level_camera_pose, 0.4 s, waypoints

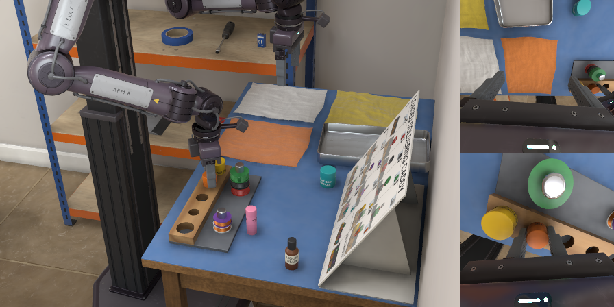R -90 927 1344, 0 100 0, 19 0 -98, 34. L 118 731 1529, 0 100 0, -37 0 -93, 110. Base. Camera 1755, -2 54 84, 100 4 0
R478732586500600500519500402034 L530683632500600500463500407110 B500500500

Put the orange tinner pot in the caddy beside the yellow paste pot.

R478733586500600500519500402049
